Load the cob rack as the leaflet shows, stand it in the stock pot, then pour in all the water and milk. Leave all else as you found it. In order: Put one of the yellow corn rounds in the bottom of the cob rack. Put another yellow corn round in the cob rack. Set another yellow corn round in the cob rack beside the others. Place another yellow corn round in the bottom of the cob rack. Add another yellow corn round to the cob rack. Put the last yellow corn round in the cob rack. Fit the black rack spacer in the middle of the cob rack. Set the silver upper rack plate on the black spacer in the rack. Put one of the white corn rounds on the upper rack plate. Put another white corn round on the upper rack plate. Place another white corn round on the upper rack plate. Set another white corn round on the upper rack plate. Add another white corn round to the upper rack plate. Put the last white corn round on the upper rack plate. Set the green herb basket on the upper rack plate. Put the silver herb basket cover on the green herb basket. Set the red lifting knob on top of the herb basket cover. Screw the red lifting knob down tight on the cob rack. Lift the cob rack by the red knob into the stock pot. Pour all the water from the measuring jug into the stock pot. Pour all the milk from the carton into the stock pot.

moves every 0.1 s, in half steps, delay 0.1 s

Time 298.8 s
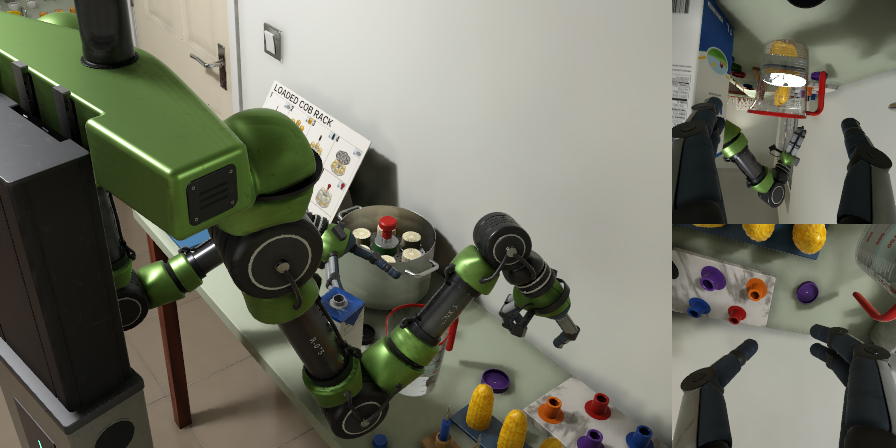C536 R593713471519594528417500556058t500462646i512536647m488537646e511721439 L524729514561542433574502568126t500575645i512426647m488426647e401727502

L518540469495496491500
L506520486
hold
hold
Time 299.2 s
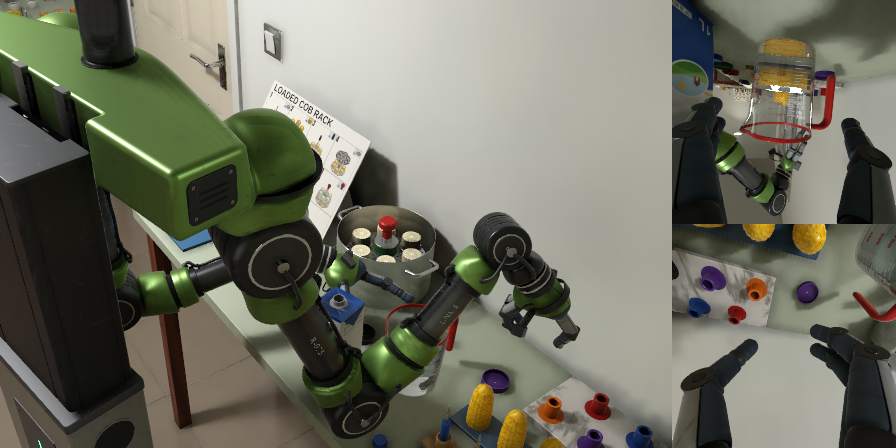C536 R593713471519594528417500556058t500462646i512536647m488537646e511721439 L529737507565534432572500569126t500575645i512426647m488426647e400727502

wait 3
L498498501
L500498500
hold
hold
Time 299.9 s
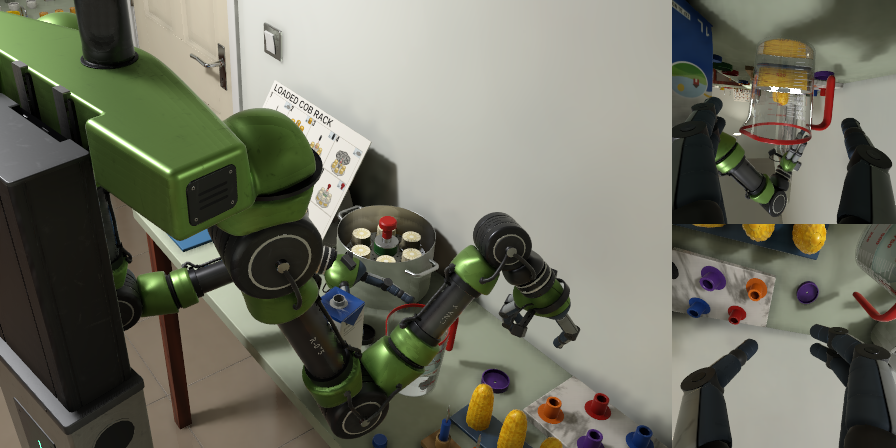C536 R593713471519594528417500556058t500462646i512536647m488537646e511721439 L529737507565534432572500569126t500575645i512426647m488426647e400727502

hold
L507504483
L521510466
L538520448
L549526441
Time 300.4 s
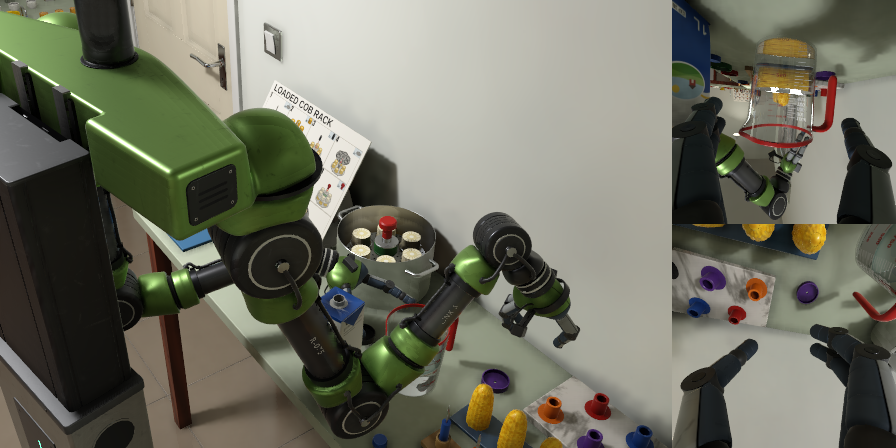C536 R593713471519594528417500556058t500462646i512536647m488537646e511721439 L531738504565534432572500569126t500575645i512426647m488426647e400727502

L551528440
L548524445
L538520455
L529514466
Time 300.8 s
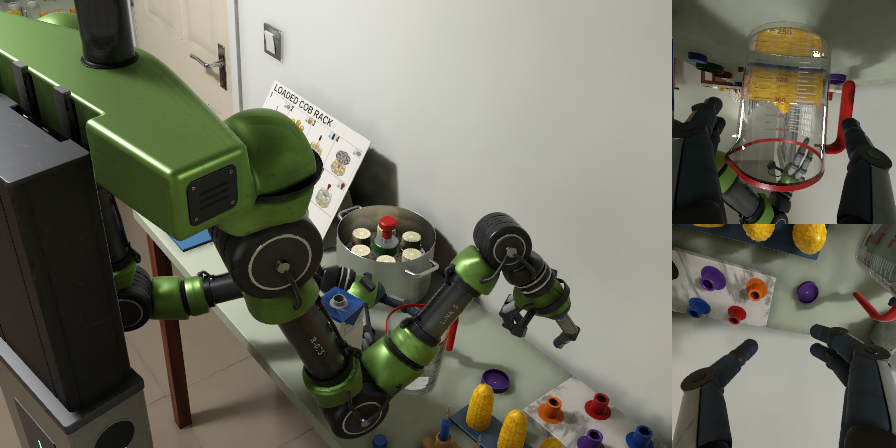C536 R593713471519594528417500556058t500462646i512536647m488537646e511721439 L539743495565534432572500569126t500575645i512426647m488426647e406727503

L514508479
hold
L499498498
Lt500496500i500504500
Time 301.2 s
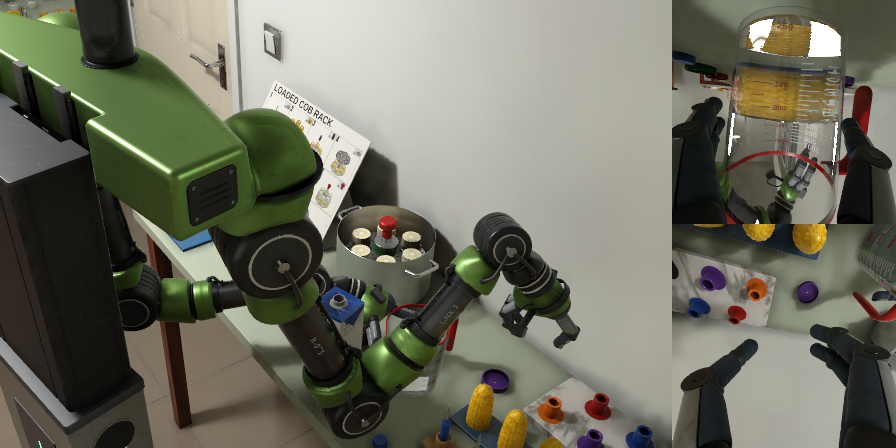C536 R593713471519594528417500556058t500462646i512536647m488537646e511721439 L543745490565534432572500569126t500575645i512426647m488426646e409727503

Lt500495500i500505500
Lt500495500
Lt500495500i500504499
Lt500495500i500504500
Lt500495500i500504500
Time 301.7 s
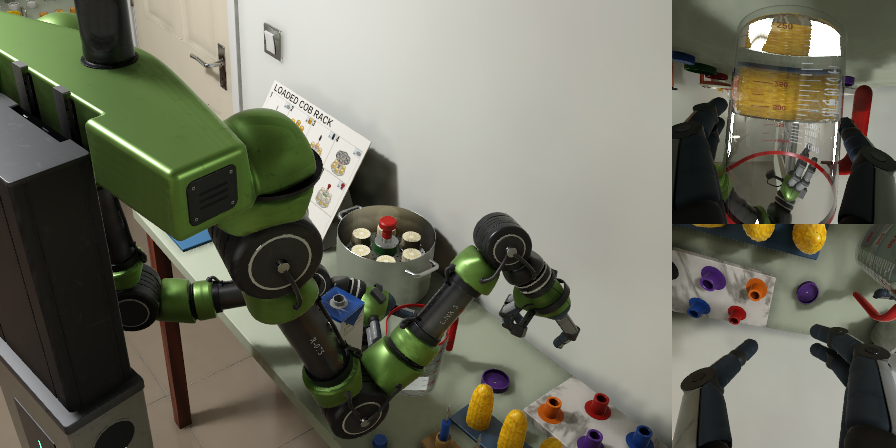C536 R593713471519594528417500556058t500462646i512536647m488537646e511721439 L544745490565534432572500569122t500568646i512432647m488425646e409727503

Lt500496500i500505500
Lt500499500i500499500
Lt500492502i500506502m500508503
Lt500483503i500514503m500516505
L498496501t500476502i500520503m500521506
L498482501500498500500i500520503m500519505
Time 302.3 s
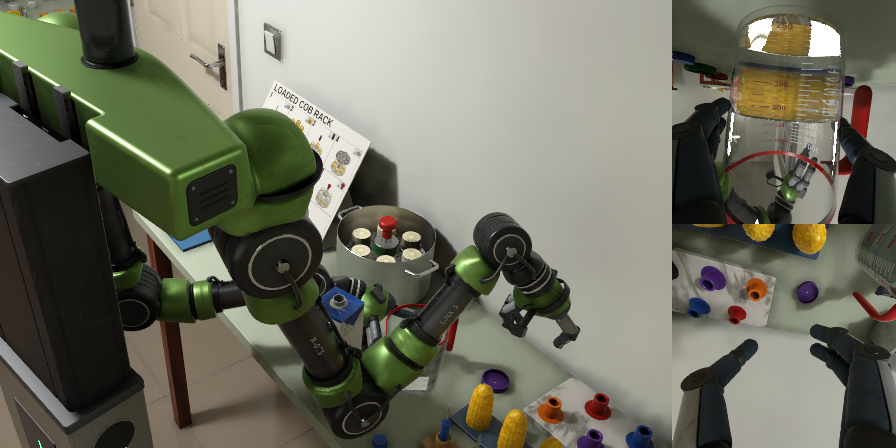C536 R593713471519594528417500556058t500462646i512536647m488537646e511721439 L544745490565534432572500569113t500562646i512435647m488428647e409727503

L497462505500496500500t500477501i500520502
L492434521500486500500
L485414540500476500500
L476400558499464498500
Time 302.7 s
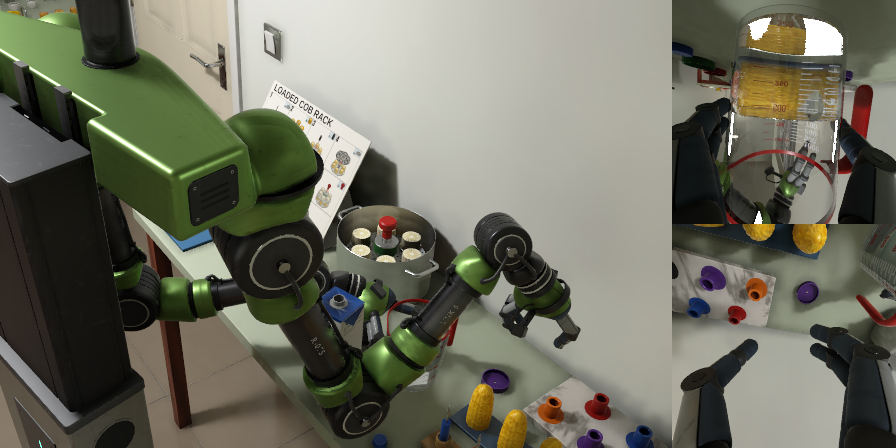C536 R593714471519594528417500556058t500462646i512536647m488537646e511721439 L544741491567535434570500571111t500561646i512436647m488430648e408727503

L469396570499458498500
L463400576499454498500
L458406580499454498500
L452414580500452500500
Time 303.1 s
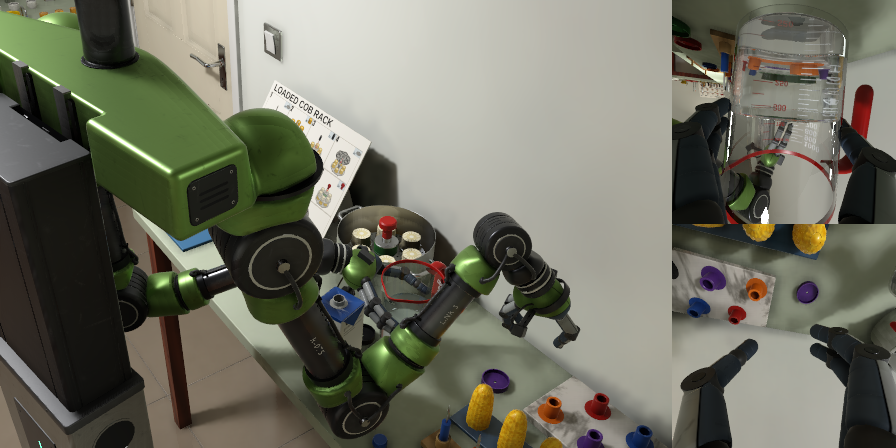C536 R593713471519594529417500556058t500462646i512536647m488537646e511721439 L540724503580535450553500585111t500561646i512436647m488430648e403727502

L448420581500452500500
L442428583500452500500m500515504
L438434584499452498500
L434444583499452498500
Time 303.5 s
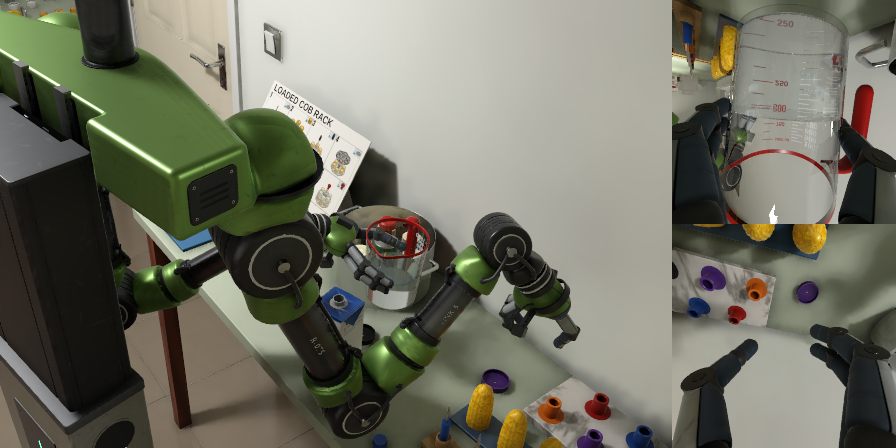C536 R593713471519594528417500556058t500462646i512536647m488537646e511721439 L532711517590535475527500596111t500561646i512436647m488430648e399727502

L429452583500452500500
L429460583502452499500
L429468581504452501500
L430476578509452501500
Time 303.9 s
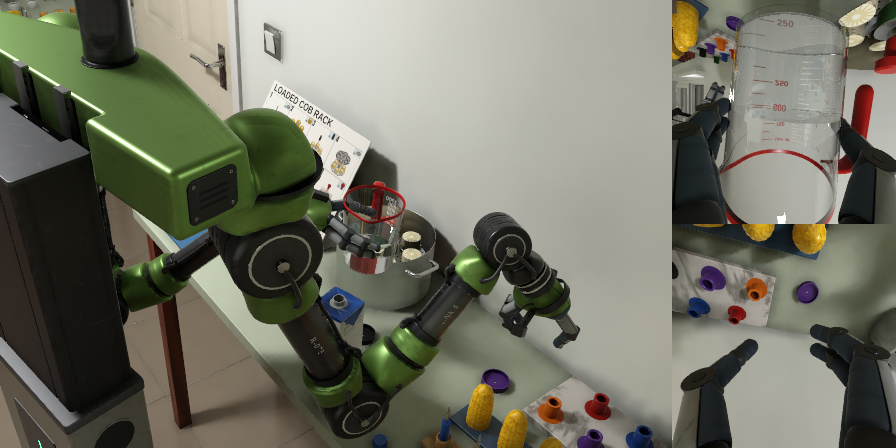C536 R593713471519594528417500556058t500462646i512536647m488537646e511721439 L520702532594534501499500600111t500561646i512436647m488430648e395727501

L431482574513454502500
L434492571518456505500
L438498570521456506500
L441506566519456509500
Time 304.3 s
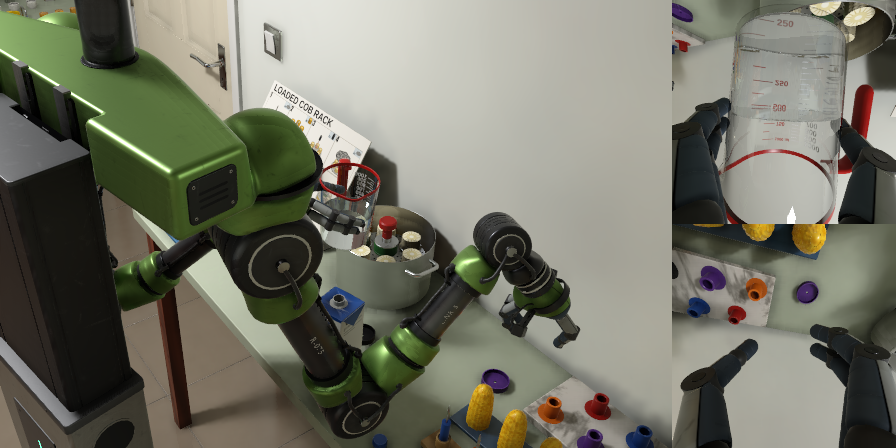C536 R593713471519594528417500556058t500462646i512536647m488537646e511721439 L509699546590534528473494596111t500561646i512436647m488430648e391727500

L447510565519456509500
L452516561518456511500
L457522557519456513500
L467528554519456515500
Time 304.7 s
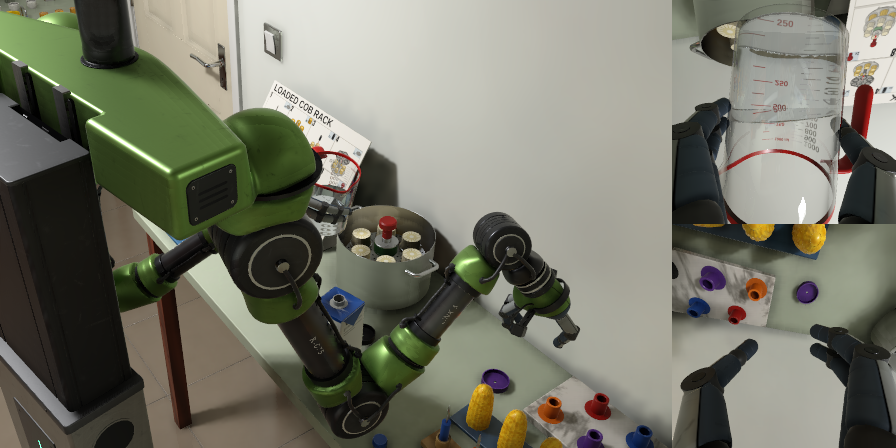C536 R593713471519594528417500556058t500462646i512536647m488537646e511721439 L499701558578533553450482584111t500561646i512436647m488430647e390727500

L477534549519458515500
L491538545517458516500t500477502i500521503m500514504
L501542537515458516500
L511538528514464517500
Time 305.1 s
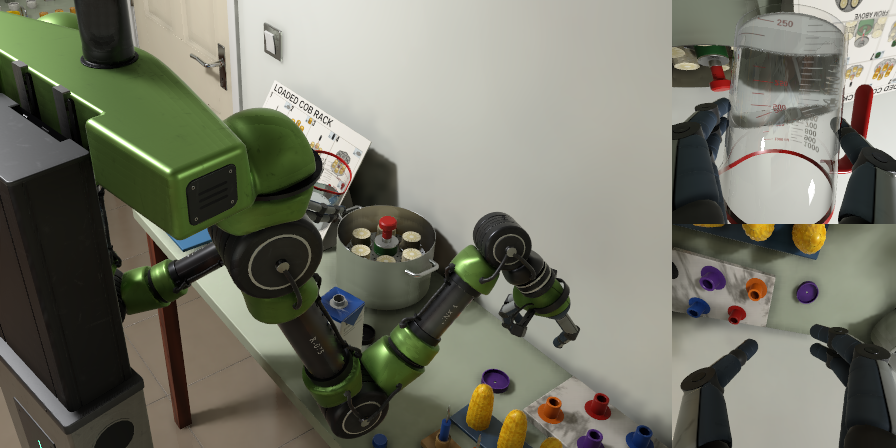C536 R593713471519594528417500556058t500462646i512536647m488537646e511721439 L495707568559532574433468567111t500561646i512436647m488430647e395727501

L516530518510472514500
L511516509507482508500
L505506503
L497500499501498502500
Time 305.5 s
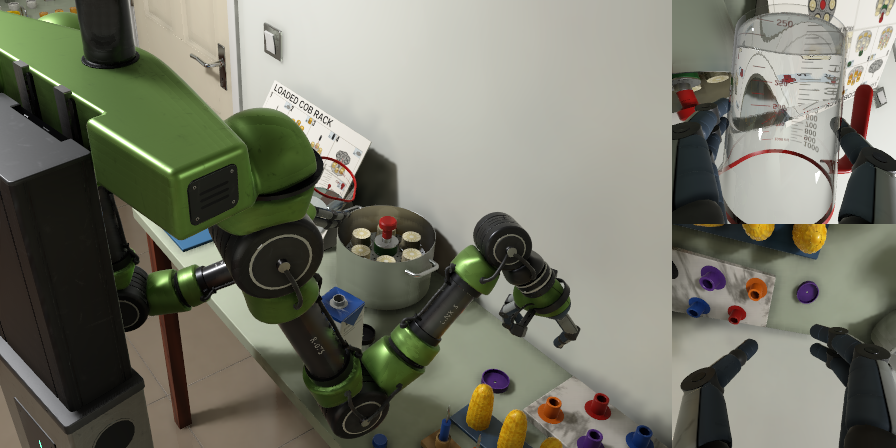C536 R593714471519594528417500556058t500462646i512536647m488537646e511721439 L497713572541531586425459551111t500561646i512436647m488430647e405727503

hold
hold
hold
hold
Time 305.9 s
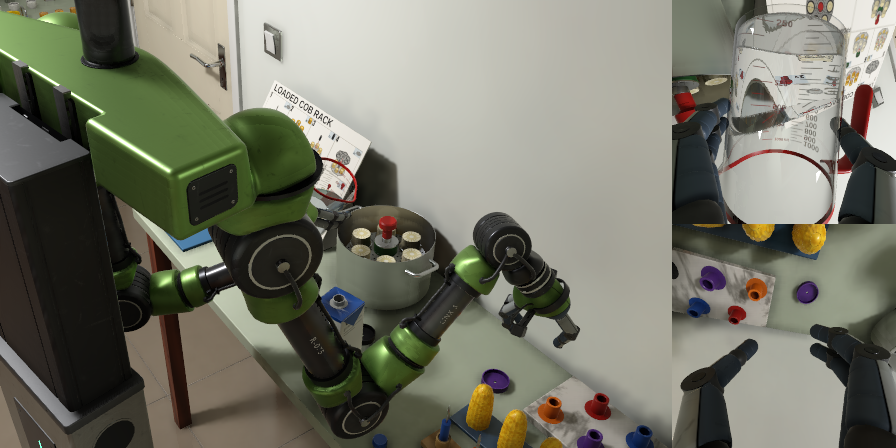C536 R593713471519594528417500556058t500462646i512536647m488537646e510721439 L497713572540531586424458550111t500561646i512436647m488430647e405727503

L498502501507500510500
L497506503512500519500
L494504502519500528500
L494498502522500531500
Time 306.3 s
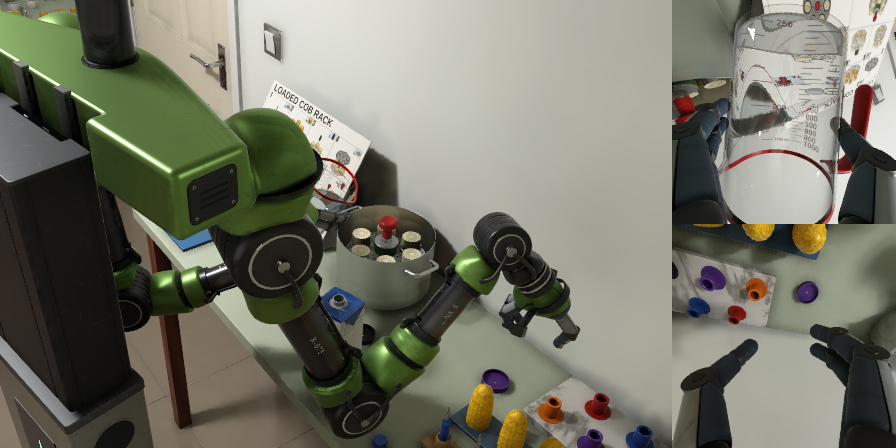C536 R593713471519594528417500556058t500462646i512536647m488537646e511721439 L497714573539530587427453549111t500561646i512436647m488430647e405727503

L494496500523500533500
L496496499520500531500
L496498499516500524500
L497498499511500515500
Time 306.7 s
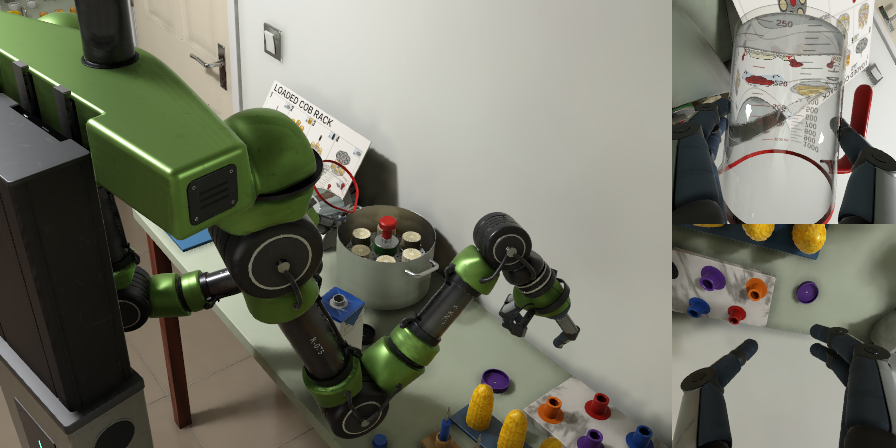C536 R593713471519594528417500556058t500462646i512536647m488537646e511721439 L496714573533526591437435542111t500561646i512435647m488429647e405727503

L497498499507500510500
L497500499506500506500
L497498499506500506500
L497498499506500506500
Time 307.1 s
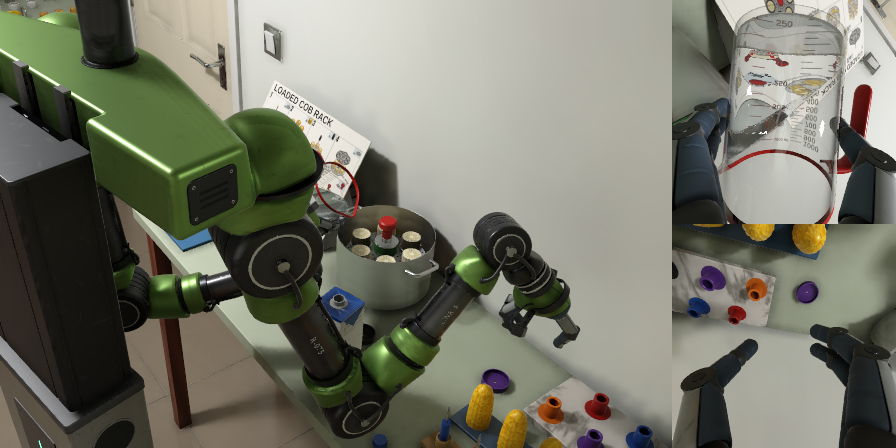C536 R593713471519594528417500556058t500462646i512536647m488537646e511721439 L496714573531524592443428538111t500560646i512435647m488429647e404727503

L497498499505500509500
L497498499505500509500i500523503m500514504
L497496497505500509500
L499496496506500506500
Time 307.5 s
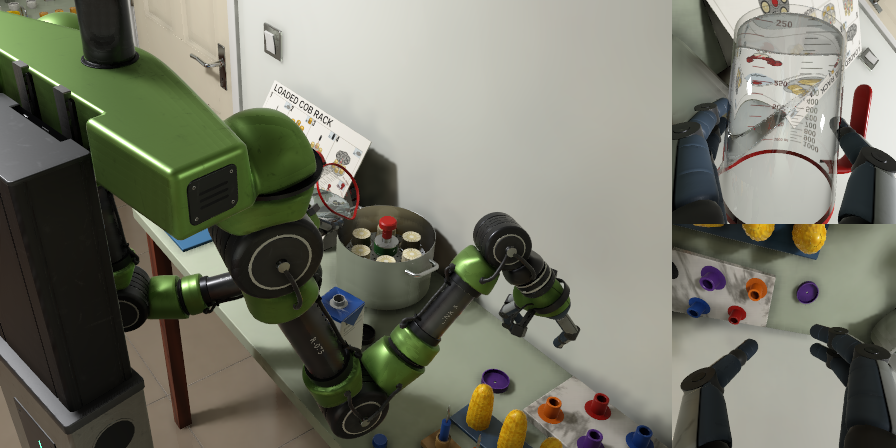C536 R593713471519594528417500556058t500462646i512536647m488537646e511721439 L496714573530523593446424536111t500560646i512435647m488429647e404727502

L499494496506500506500
L499494498506500506500
L497492499504500507500
L497494499504500507500
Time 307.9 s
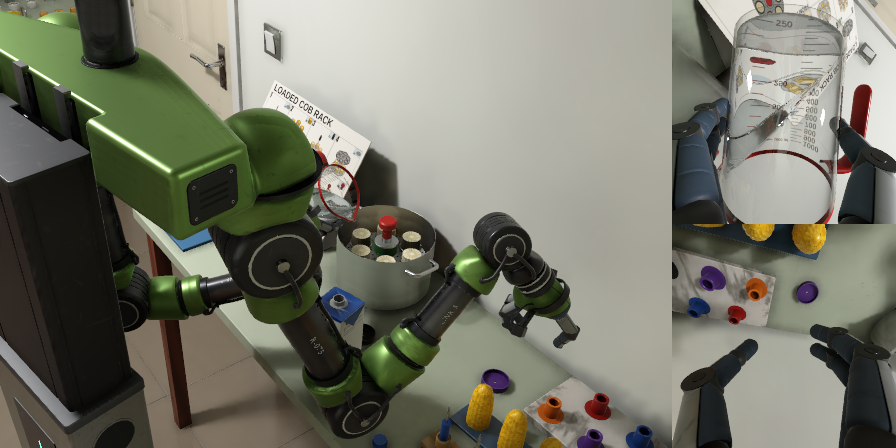C536 R593713471519594528417500556058t500462646i512536647m488537646e511721439 L496714573529521593449421534111t500560646i512435647m488429647e404727502

L497494499504500507500
L499494498507500508500
L499492498507500508500
L499492498507500508500
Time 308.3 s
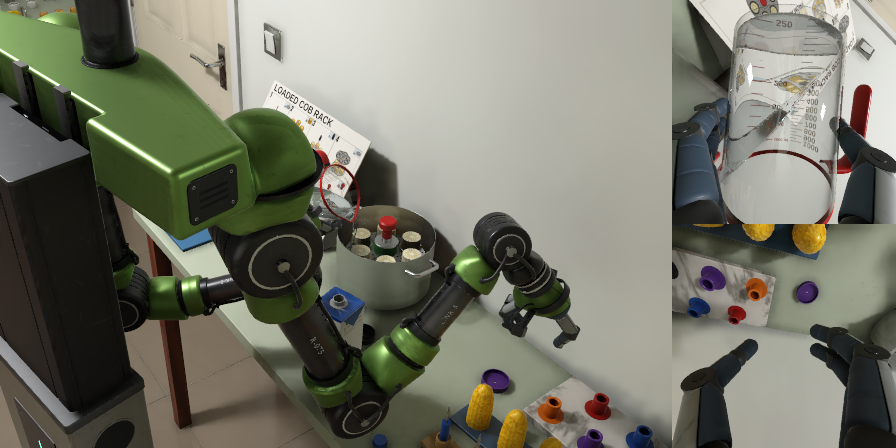C536 R593713471519594528417500556058t500462646i512536647m488537646e511721439 L497714573528520594453418532111t500560646i512435647m488429647e404727502

L499494496504500507500
L497494497504500507500
L499494496504500507500
L499494498506500506500
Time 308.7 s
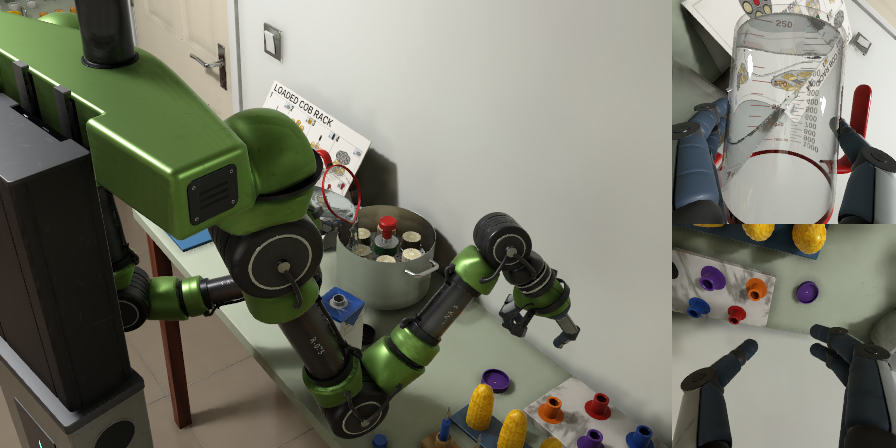C536 R593713471519594528417500556058t500462646i512536647m488537646e511721439 L497713573527518594456415529111t500560646i512435647m488429647e404727502

L499494498506500506500
L499494498506502506500
L499494498504502507500
L499494498504500507500
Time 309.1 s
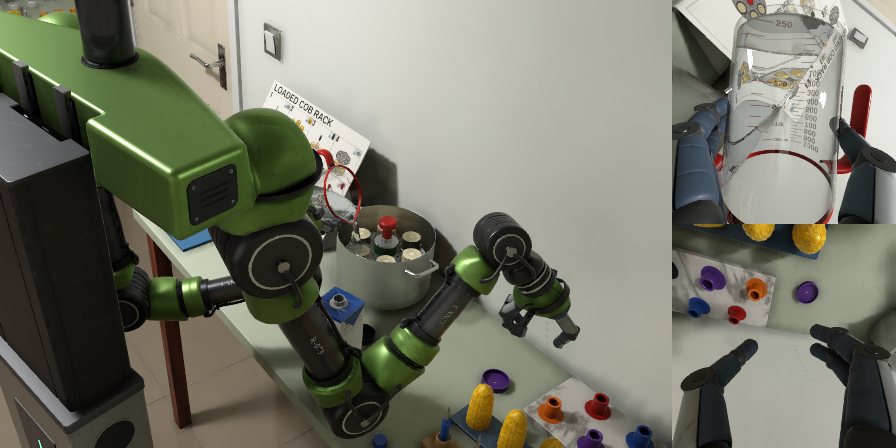C536 R593713471519594528417500556058t500462646i512536647m488537646e511721439 L497713572527516595460412526111t500560646i512435647m488429647e404727502

L499494496504500507500
L499494496507500508500
L499494496507500508500
L499494498507500508500
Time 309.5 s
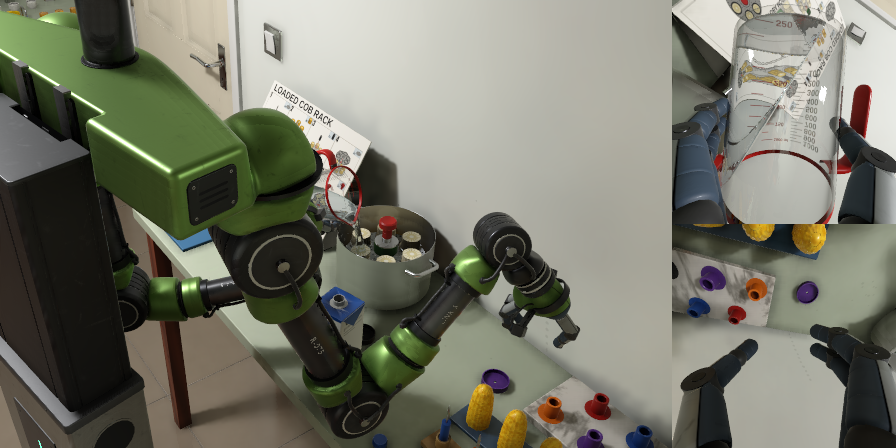C536 R593713471519594528417500556058t500462646i512536647m488537646e511721439 L498712572526515595464410524111t500560646i512435647m488429647e404727502

L499494498504500507500
L499494498504500507500
L499494498504500507500
L499496496506500506500
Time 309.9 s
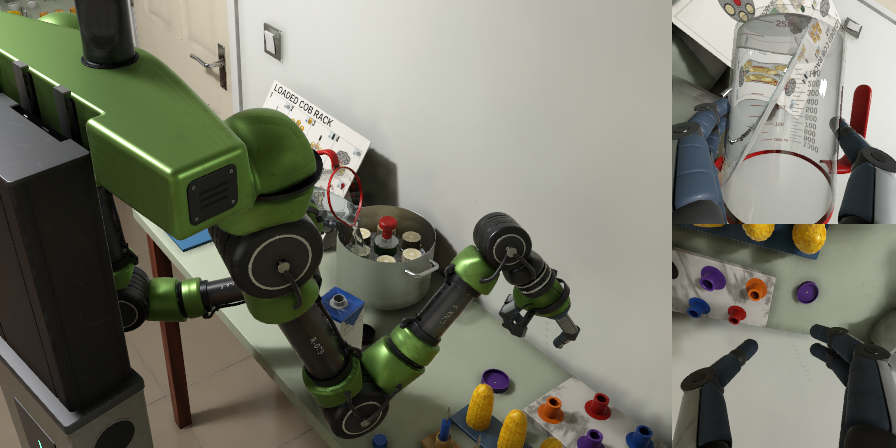C536 R593713471519594528417500556058t500462646i512536647m488537646e511721439 L498712572526513596468408522111t500560646i512435647m488429647e404727502

L501496496506500506500
L501496496504500507500
L501494497504500507500i500524503m500513504
L499494498505500509500
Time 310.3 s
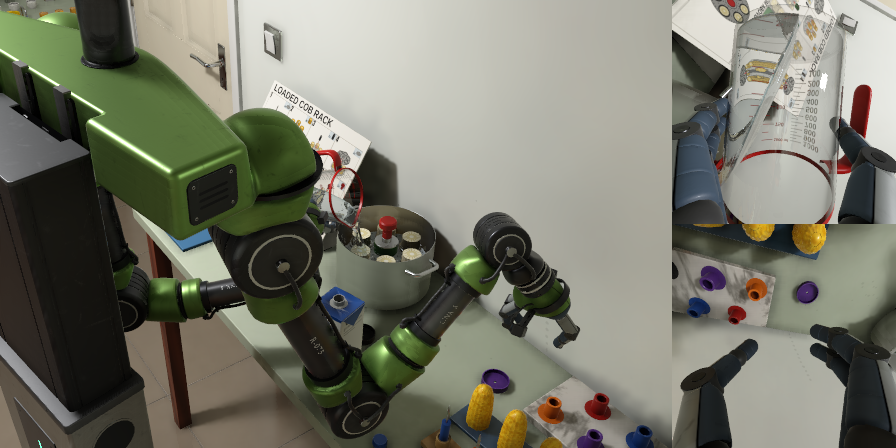C536 R593713471519594528417500556058t500462646i512536647m488537646e511721439 L498711572525512596472406519111t500560646i512435647m488429647e404727502

L499496498507500508500
L499496498506500506500
L501496497504500507500
L501494497504500507500
